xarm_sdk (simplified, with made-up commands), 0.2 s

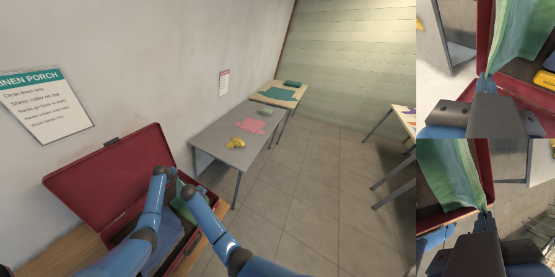R 550 24 240, 39 -29 -87, 70 -52 49, 6. L 697 218 236, 49 -16 -86, -64 60 -48, 4. Base. Head 0 38. Camera 117 0 1019, 79 0 -62, 0 -100 0
right.set_servo_cartesian([549.8, 24.4, 239.8, 150.9, 0.2, 53.3])
right.set_gripper_position(56)
left.set_servo_cartesian([696.7, 218.4, 236.5, -150.9, 11.0, -127.3])
left.set_gripper_position(36)
base.move(0.0, 0.0, 0.0)
head.move(0.1, 37.9)

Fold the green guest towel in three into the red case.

right.set_servo_cartesian([563.0, 14.3, 226.1, 149.2, 0.0, 53.2])
right.set_gripper_position(55)
left.set_servo_cartesian([709.8, 208.9, 222.9, -149.5, 10.8, -127.1])
left.set_gripper_position(17)
head.move(0.0, 37.9)
